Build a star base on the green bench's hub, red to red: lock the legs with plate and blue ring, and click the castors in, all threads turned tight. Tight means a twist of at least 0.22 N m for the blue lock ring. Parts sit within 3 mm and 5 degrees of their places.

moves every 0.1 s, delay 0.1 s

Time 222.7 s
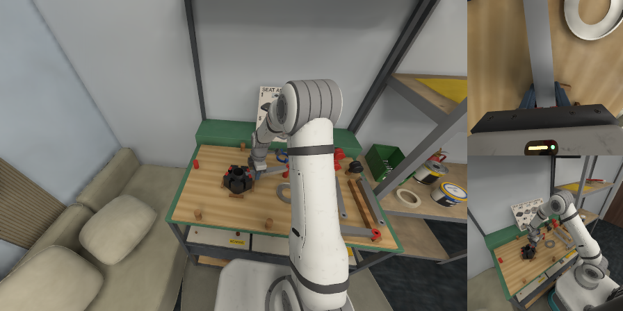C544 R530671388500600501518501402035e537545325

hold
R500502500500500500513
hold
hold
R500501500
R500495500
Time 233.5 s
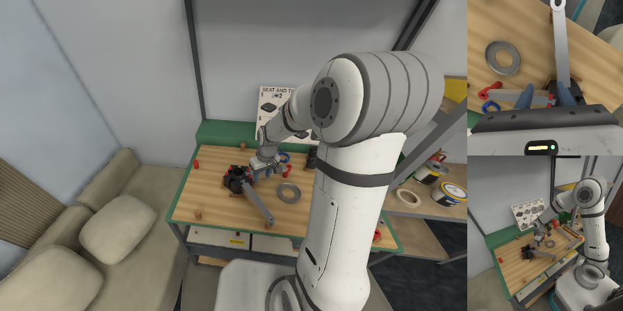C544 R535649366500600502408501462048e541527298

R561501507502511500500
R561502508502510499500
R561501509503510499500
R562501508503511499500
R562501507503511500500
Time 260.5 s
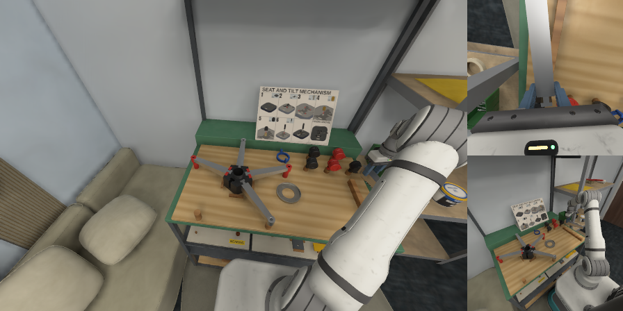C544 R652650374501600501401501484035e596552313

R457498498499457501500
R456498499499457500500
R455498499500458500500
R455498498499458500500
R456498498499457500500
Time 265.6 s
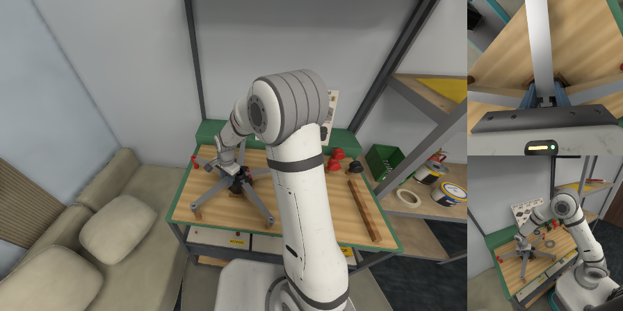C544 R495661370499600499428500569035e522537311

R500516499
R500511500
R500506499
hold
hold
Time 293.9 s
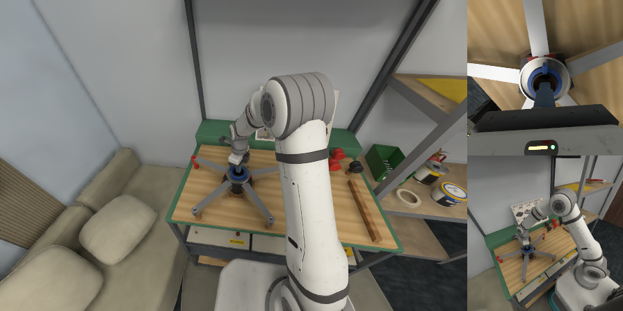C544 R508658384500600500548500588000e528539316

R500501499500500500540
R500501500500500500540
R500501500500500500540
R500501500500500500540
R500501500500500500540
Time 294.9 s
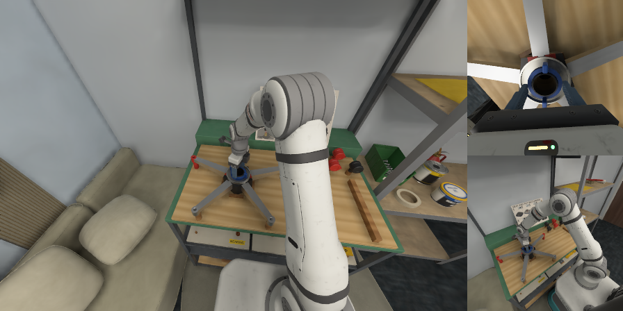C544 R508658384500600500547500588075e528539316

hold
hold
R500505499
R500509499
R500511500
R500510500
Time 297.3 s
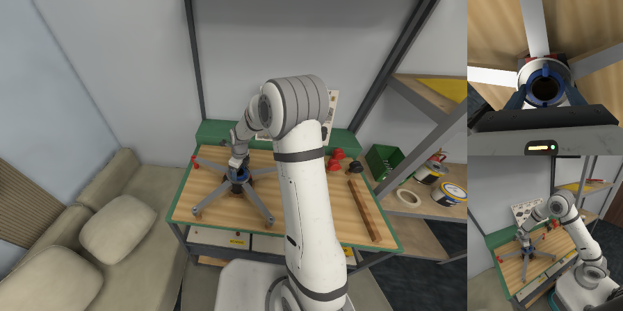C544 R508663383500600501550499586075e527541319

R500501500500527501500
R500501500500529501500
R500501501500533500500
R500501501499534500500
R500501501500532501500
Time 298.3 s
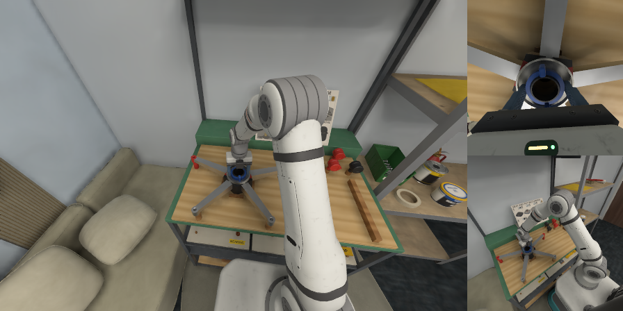C544 R508663383500600501600500503076e527541319

R501501500500518500500
R501501500500514500500
hold
hold
hold
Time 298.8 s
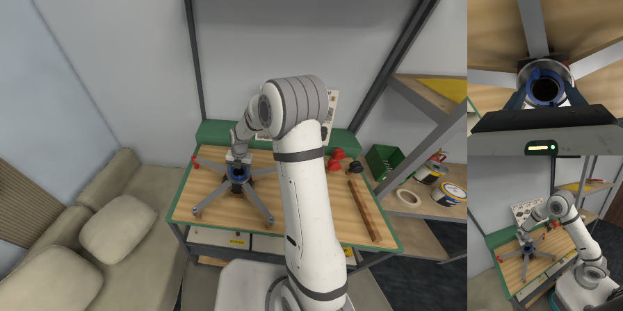C544 R508663383500600501598501478075e527541319

hold
hold
R500501500500502500510
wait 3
R501496499
R502488500
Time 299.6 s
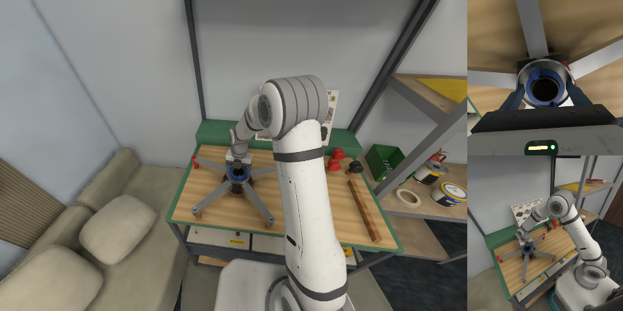C544 R508663384499600501597501476085e527541319

R510479502500504500500
R522474505500510499500
R536478508500516497500
R548487511500522496500
R555495514500525496500
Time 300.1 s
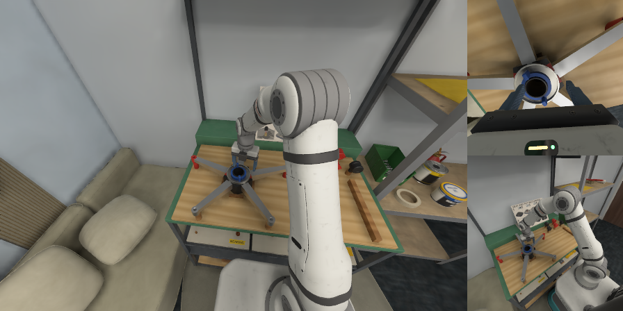C544 R517652386501600501593499463085e532537315

R558500514501525496500
R558502514501525496500
R557502514501526496500
R557503514502526495500
R557502514503525495500
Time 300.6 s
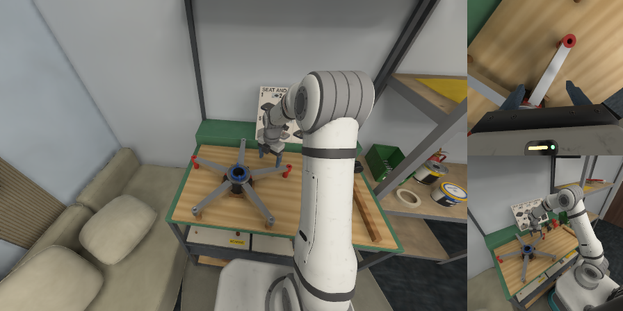C544 R548651393508600499565494424085e544539319

R557502514503525495500
R558502514503526495500
R558503514503526495500
R557502514504525495500
R554503513504523495500
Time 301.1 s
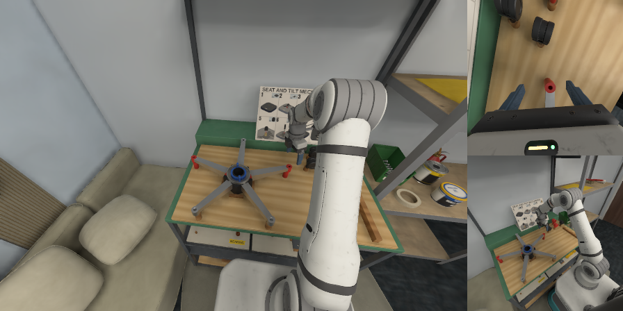C544 R579652401515599498521495402085e557545325

R549506512504521496500
R537510509503516497500
R521514505502509498500
R508513502501504498500
hold
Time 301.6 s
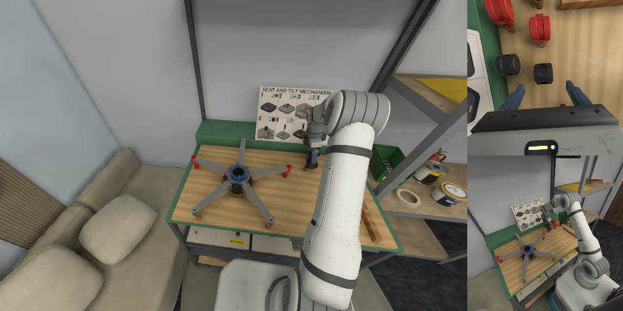C544 R601655406520598498488500401085e566553331

R500502500
hold
hold
hold
R501507500500500500497
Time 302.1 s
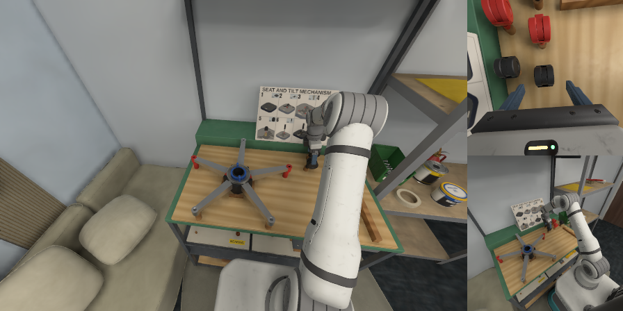C544 R602657407522598498487500401085e567553331

R502515500
R503521500500499501500
R504524500501499501497
R505525500501500500497
R505525499500500500497
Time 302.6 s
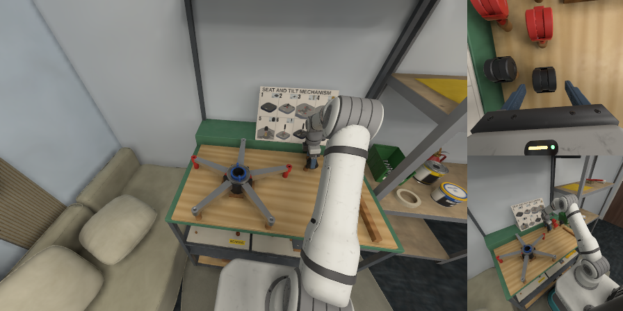C544 R604666407521598498488501401079e568557334

R504521499500500500497
R504516500500500500497
R502509500500500500497
R501503500500500500497
R500501499500500500497
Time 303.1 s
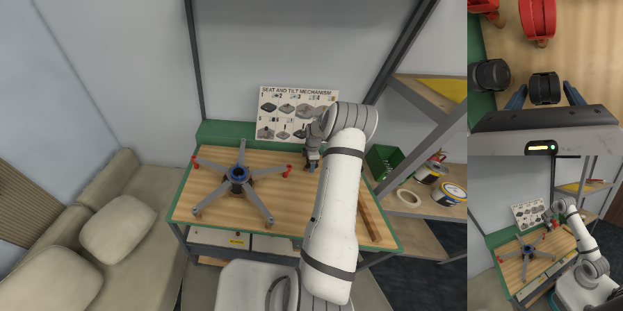C544 R606674407521598498487501401072e570562337

R500500499500500500497
R500501500500500500497
R500501500500500500497
R500501500500500500497
R500501500500500500460
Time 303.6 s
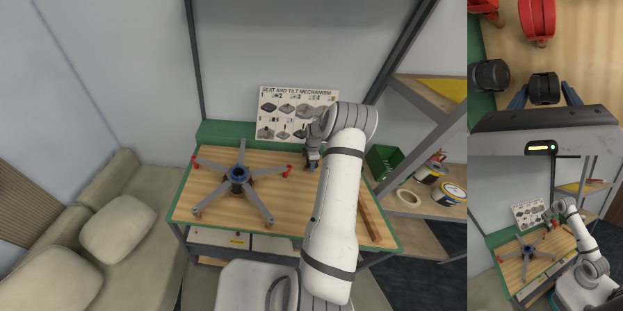C544 R606674406521598498487501401064e570562337

R499501500500500500460
R499501500500500500460
R500501500500500500460
R500501500500500500490
R500501500501500500490
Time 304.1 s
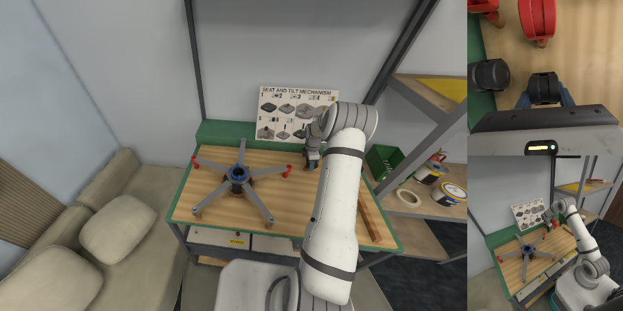C544 R605674407521598498487500401046e570562337

R500498500501500500490
R501490500
R501479500
R501467499
R497460497499497500500
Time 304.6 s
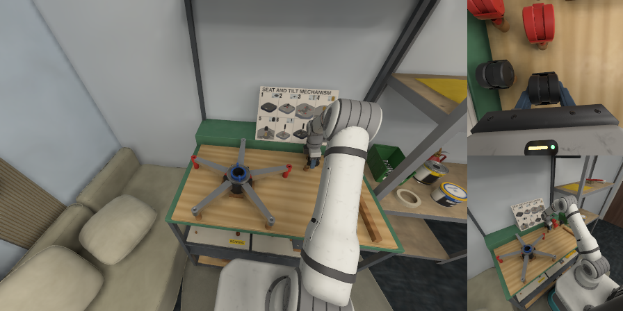C544 R606668406521598499488501401046e570559335

R482462490496485502500
R466470483493473504500
R455482477492465505500
R449492475491461505500
R447498474491459506500
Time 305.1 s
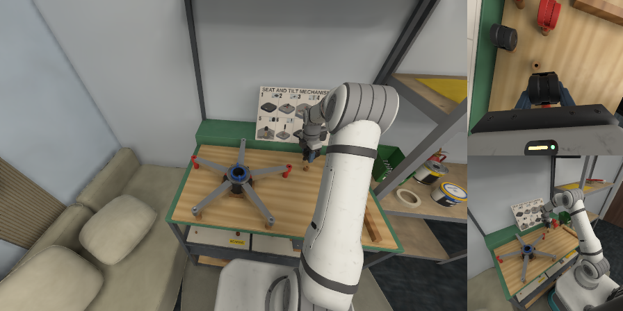C544 R591652399517599497530492405046e563546325

R447499474491458507500
R447499473492458507500
R447499474493458507500
R447500474494458508500
R447500474494458508500
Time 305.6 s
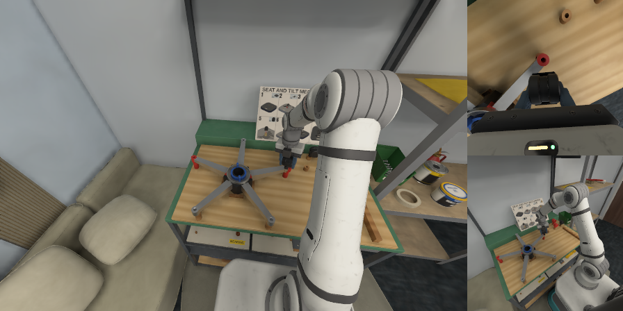C544 R562651385509599493589489456046e551537316

R447499473495458508500
R446499473496457509500
R446499474497457509500
R447499475497458509500
R447499474498458509500
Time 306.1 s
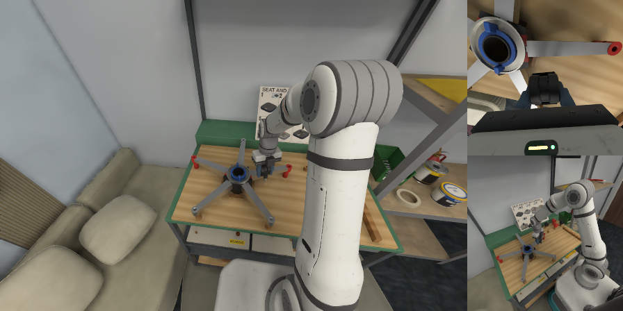C544 R533650370501600490594502534046e541532307

R447499474498458510500
R447499474499458510500
R446499474500458510500
R446499474500458511500
R447499474501458511500
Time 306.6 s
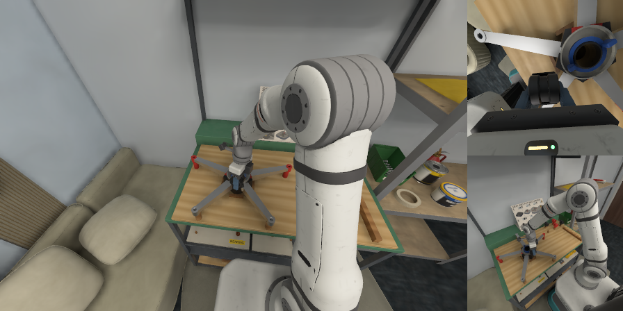C544 R505649356494599487541515590046e532529300

R447499474502458511500
R446499474503458512500
R446499474503458512500
R447499475503460512500
R451501477504463511500
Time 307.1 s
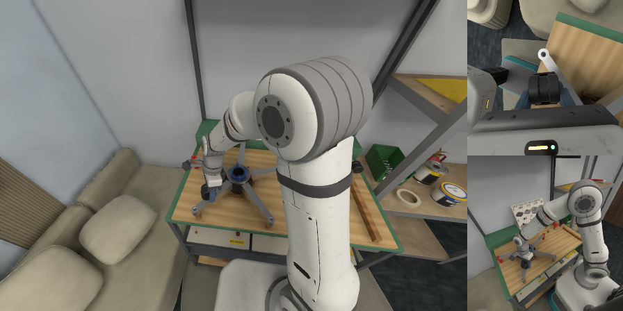C544 R477647342486598483463510592046e523528294

R459504480504468510500
R473509487502479507500
R485513494501489504500
R494513499
R498510500
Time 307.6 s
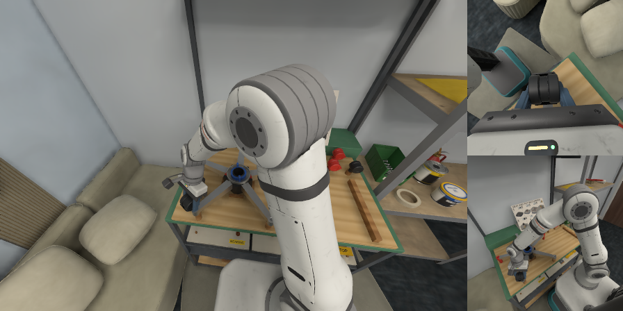C544 R461651334481596481428500569046e516530294

R500506500
hold
hold
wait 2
R500504499
R500507498
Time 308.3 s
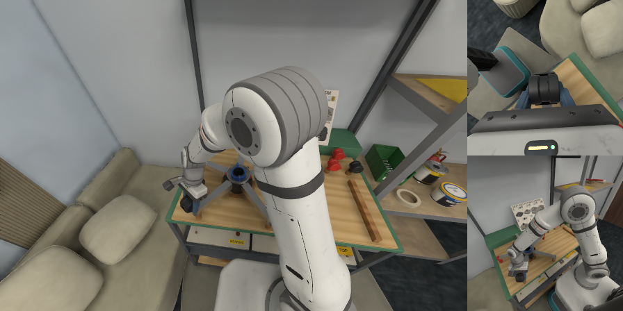C544 R461653334481596481428499569046e514531295

R500508499
R500509500
R500511500500499500500
R500512500
R500513500
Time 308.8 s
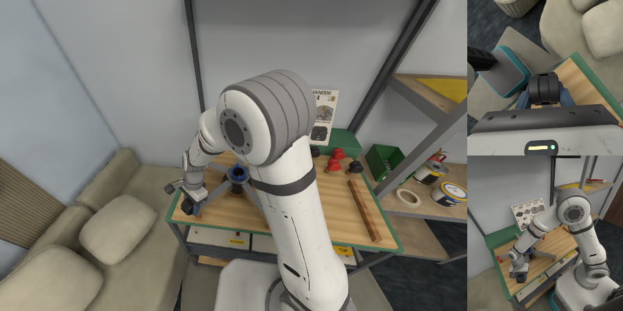C544 R461658334481596481427500569046e512533297

R501514499
R501514499
R500517499
R500518499
R500516500
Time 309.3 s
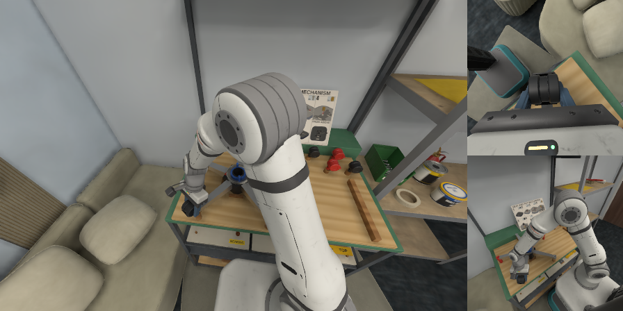C544 R460661334481596482427499569046e510534300

R500512499
R500508499
R501503498
R502500497
R504498496
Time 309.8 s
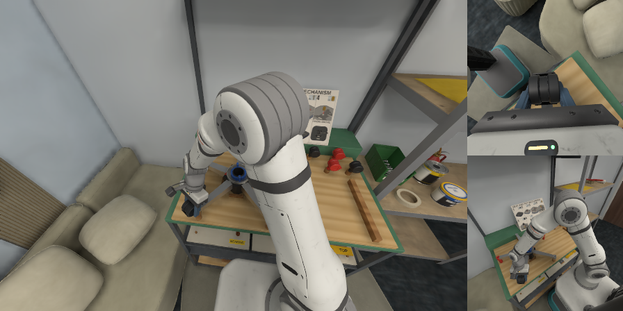C544 R461660333481596481427499568046e511534299

R504498496
R503498496500502499500
hold
R500498499
R498499501
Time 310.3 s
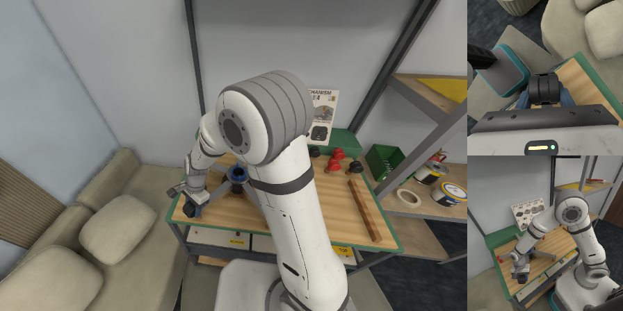C544 R462660332481596481426499567046e512533298

R497499502
R497499502
hold
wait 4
R500499500501500499515
hold
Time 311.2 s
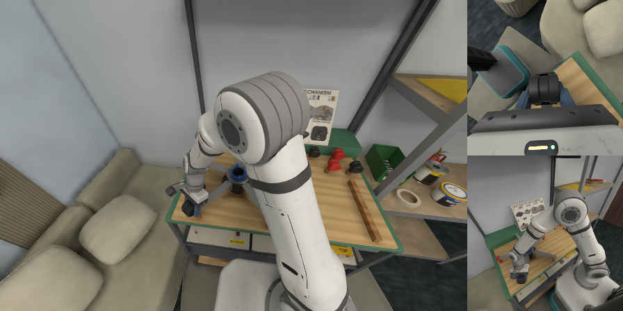C544 R461660333481596480427500569046e511534299

hold
hold
R500501500
R500502500500500500500
R500496500
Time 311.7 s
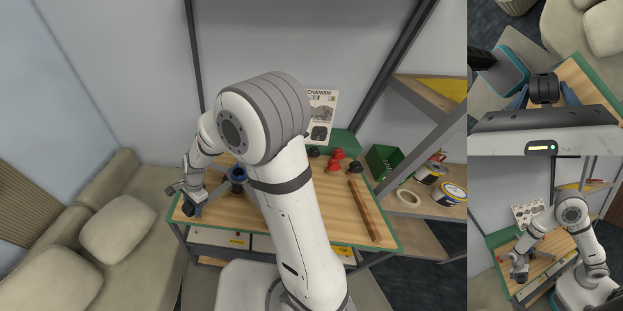C544 R461659334482596481427500569061e511534298

R501486500
R501473500
R500461500
R508457503499506498500
R522460509498515495500
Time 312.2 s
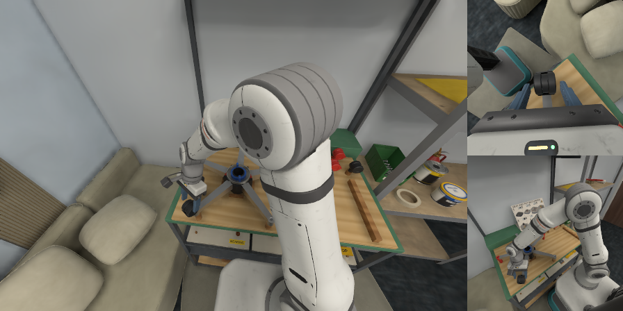C544 R461645334481596481428500569061e516530293

R538473516497525493500
R550490520496533491500
R556501522496538489500
R558505524496539489500
R559507524497540489500
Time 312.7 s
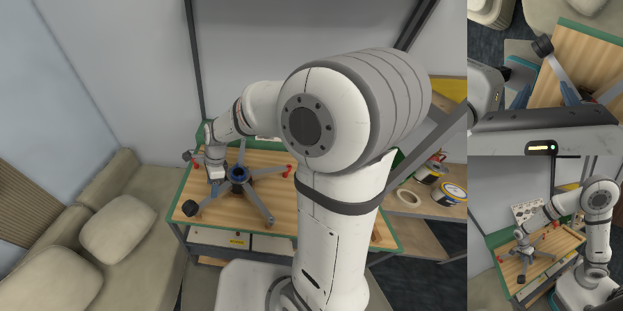C544 R485636343486598484477513596061e528525287

R559508524497540489500
R559507524498540489500
R559507524499540489500
R558507524499540489500
R558507524500540490500
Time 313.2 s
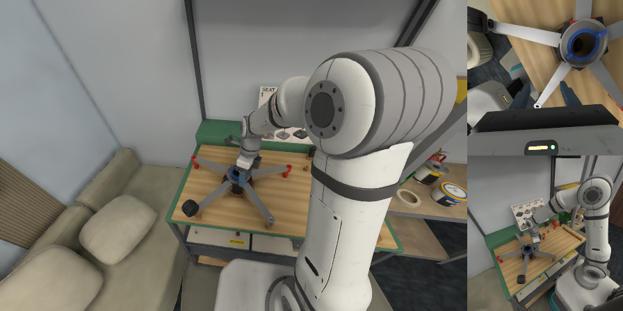C544 R517639356494599487551515585061e536525292

R559507524501540490500
R559507524501540490500
R559507524502540491500
R559507525503540491500
R559506525503541491500
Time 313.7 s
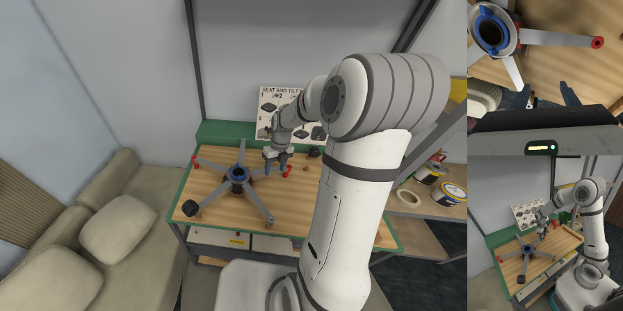C544 R548642369501599490596502526061e545528300

R558507525504541491500
R558507525505540492500
R559507524505540492500
R559507525505540492500
R559507525506540492500
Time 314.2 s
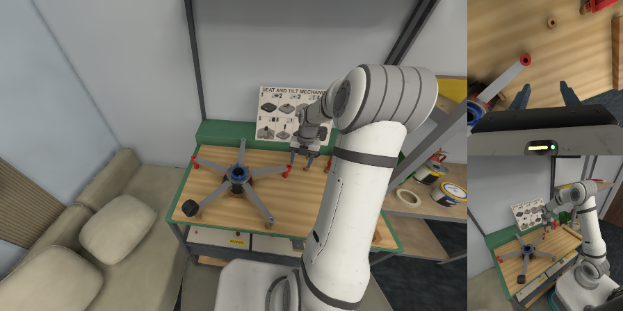C544 R580644382509599492587488452061e556534311

R559507525507540493500
R559507525508540493500
R559507525509540493500
R558507525509540493500
R554511523509537494500
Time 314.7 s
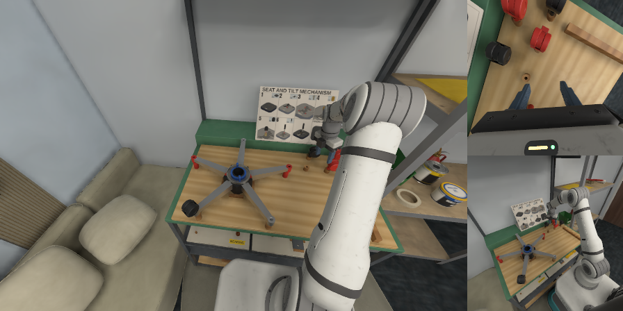C544 R612646395517599496529491405061e569545321

R547519521508532495500
R533523515506523496500
R516524508504511498500
R504519503502503499500
hold
